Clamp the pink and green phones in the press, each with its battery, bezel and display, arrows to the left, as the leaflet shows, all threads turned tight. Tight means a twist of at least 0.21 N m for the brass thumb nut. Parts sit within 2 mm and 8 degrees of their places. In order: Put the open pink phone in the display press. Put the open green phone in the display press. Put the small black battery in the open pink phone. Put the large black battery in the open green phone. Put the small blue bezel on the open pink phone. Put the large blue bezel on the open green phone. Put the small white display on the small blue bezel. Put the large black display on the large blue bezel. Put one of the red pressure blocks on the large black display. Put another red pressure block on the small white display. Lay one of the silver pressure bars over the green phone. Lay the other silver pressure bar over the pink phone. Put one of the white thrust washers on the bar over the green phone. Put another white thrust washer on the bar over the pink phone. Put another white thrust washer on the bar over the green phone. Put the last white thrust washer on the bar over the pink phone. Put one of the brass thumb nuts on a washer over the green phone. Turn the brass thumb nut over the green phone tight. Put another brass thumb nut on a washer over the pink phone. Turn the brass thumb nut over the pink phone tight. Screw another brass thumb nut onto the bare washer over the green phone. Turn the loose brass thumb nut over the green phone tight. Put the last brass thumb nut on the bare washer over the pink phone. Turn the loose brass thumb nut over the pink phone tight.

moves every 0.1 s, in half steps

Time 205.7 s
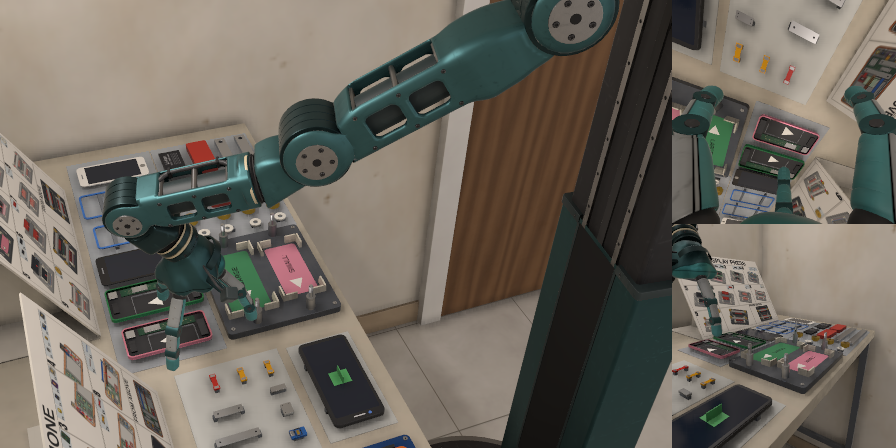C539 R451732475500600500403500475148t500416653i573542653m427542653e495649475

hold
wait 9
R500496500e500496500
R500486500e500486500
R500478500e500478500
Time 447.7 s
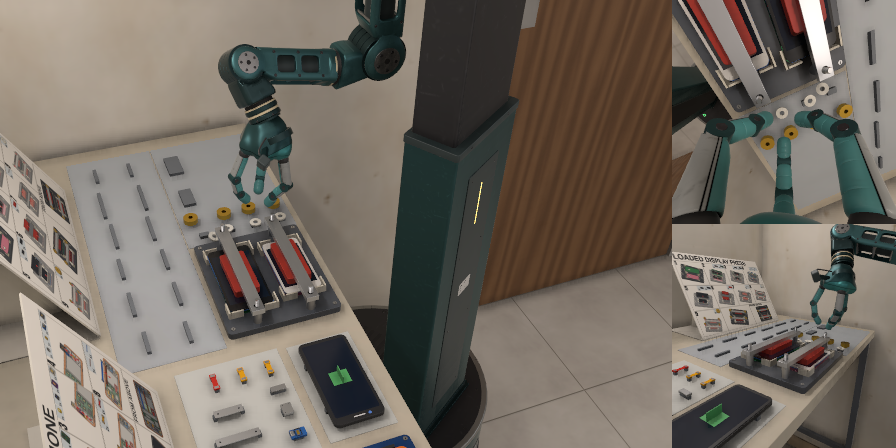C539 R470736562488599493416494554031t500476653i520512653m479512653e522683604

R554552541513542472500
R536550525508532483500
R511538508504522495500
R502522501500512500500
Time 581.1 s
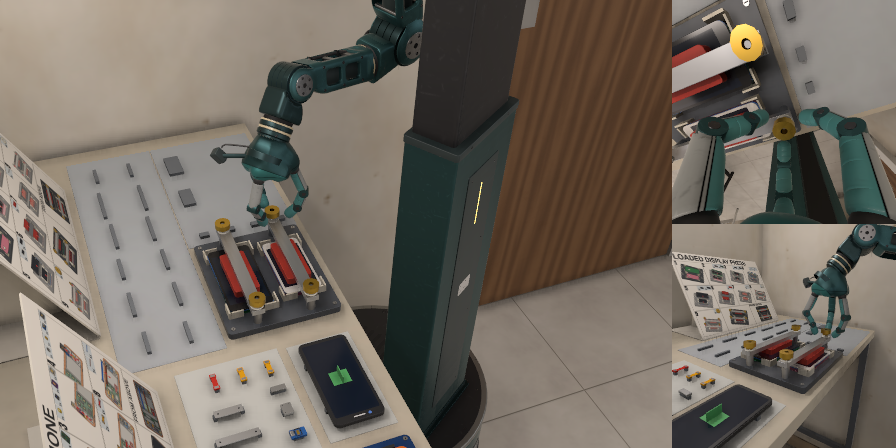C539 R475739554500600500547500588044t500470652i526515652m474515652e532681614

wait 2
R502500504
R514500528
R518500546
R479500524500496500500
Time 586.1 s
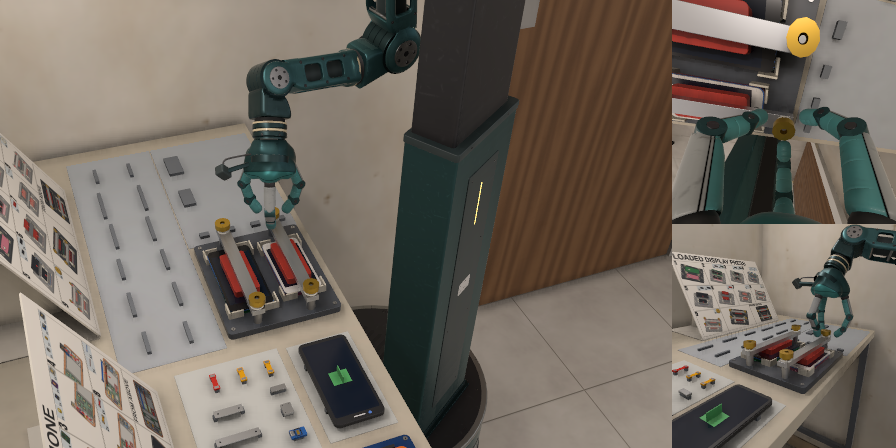C539 R475740553500600500497500600044t500470652i526515652m474515652e529682609

hold
R497500530
R491502548500498500500
R470502510500496500500
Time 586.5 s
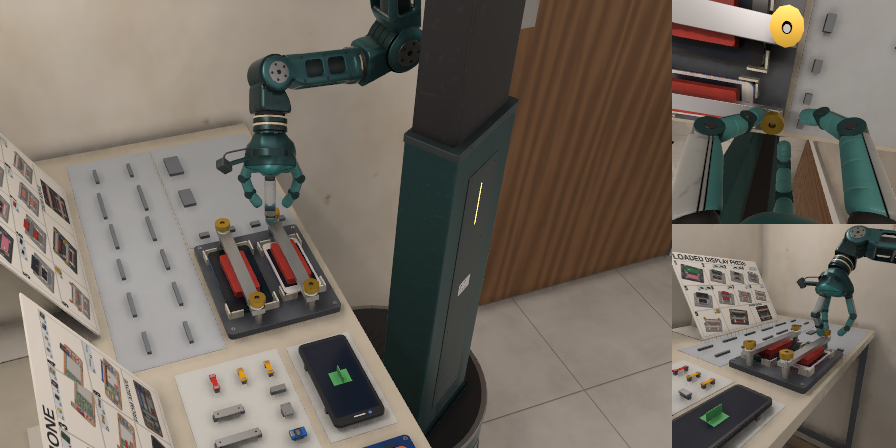C539 R474739558500600499497501600048t500463653i526515652m474515652e531682609

R456502462503494500500t500508499
R492500434502494501500t500508499
R544500438500494500500t500502500
R569498485497494500500
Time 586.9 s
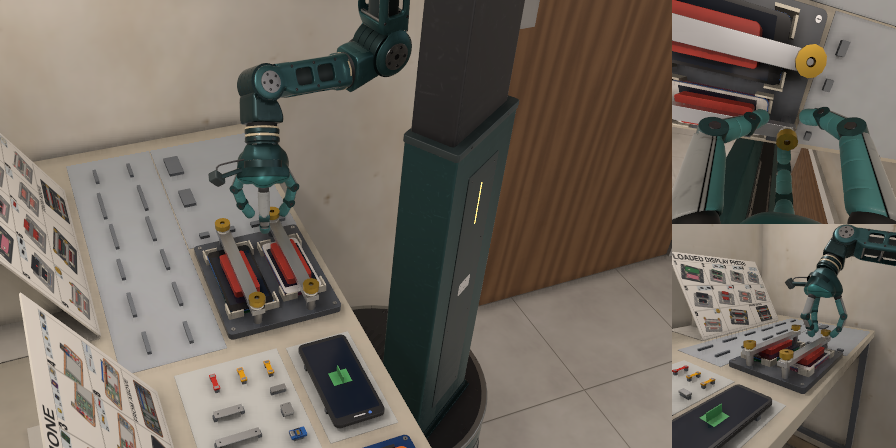C539 R474740549500600500492500600046t500471652i526515652m470517653e524683606

R562500544500494500500t500499500m505497499
R511500571500494500500t500499500m502499500
R461502566500496497500
R431500508498496499500
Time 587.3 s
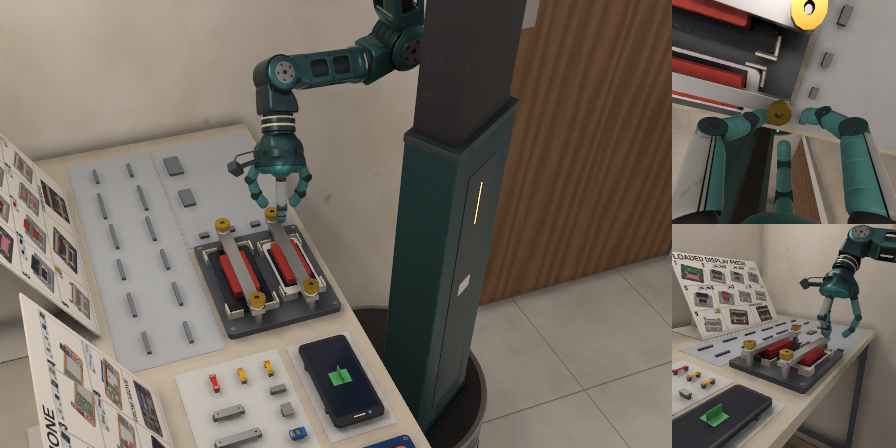C539 R477740559501600500487501599046t500466653i527516653m474515653e532682609

R432502451502494501500
R485502431503494500500t500509498m499500500
R546500442500494500500
R572498494498494503500t500501500m507496498
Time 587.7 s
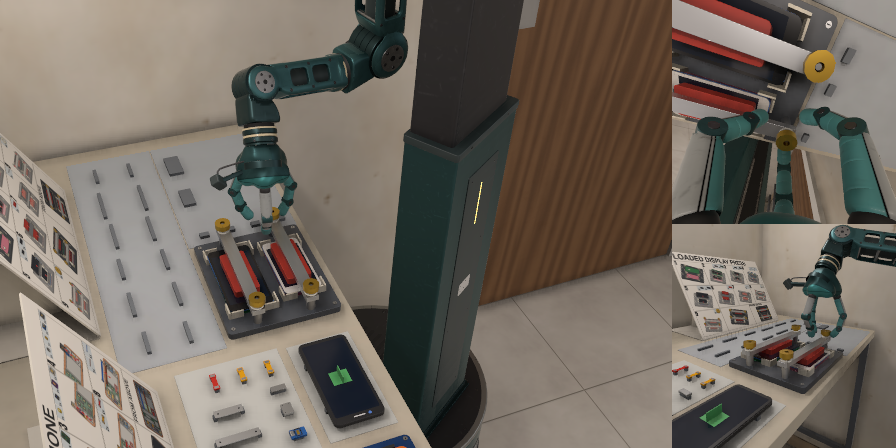C539 R474740548501600501483500598047t500470652i526515653m468518654e523683605

R563500553499494502500t500499500m507496498
R503500572498496499500m502499499
R453502560500496497500
R427500500500494500500
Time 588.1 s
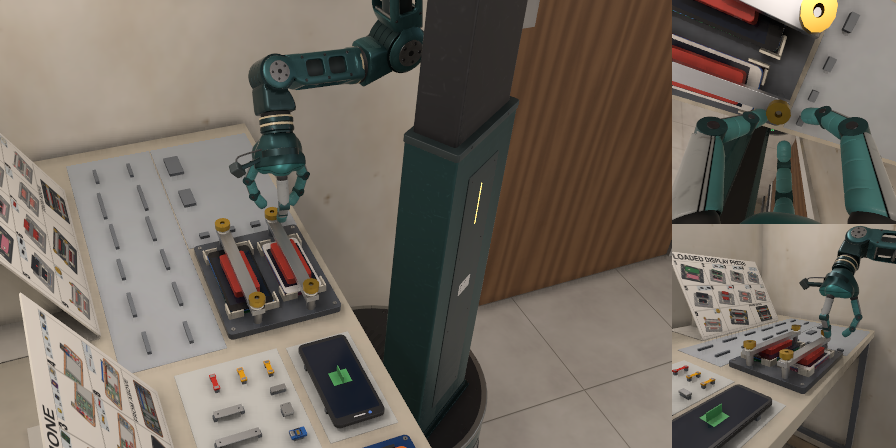C539 R477740559501600499478501598047t500466653i527516653m474515652e530682608

R436502445502494501500m500500501
R493502430503494500500t500509499
R554500448500494500500t500503500
R574498501497494500500t500501500m508495498
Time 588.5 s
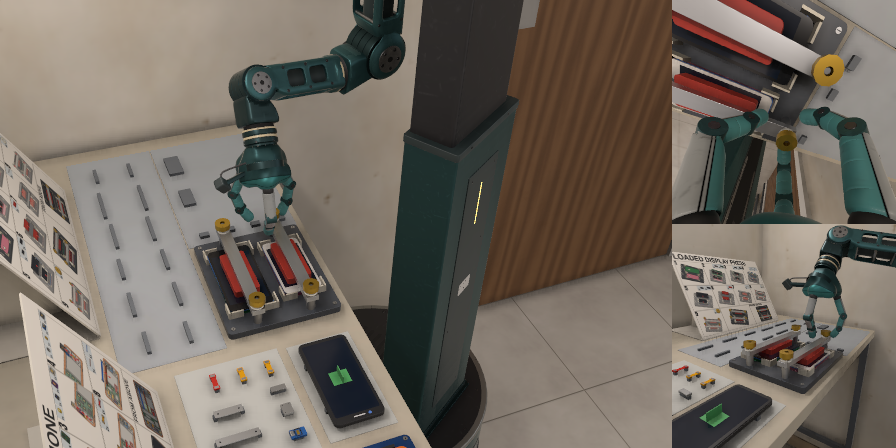C539 R474740548501600501473500596047t500470653i526515653m469518654e523683605

R555498556499494502500m507496498
R496500572499496502500t500499500m502499499
R448504556500496497500
R428500493501494498500m499500500
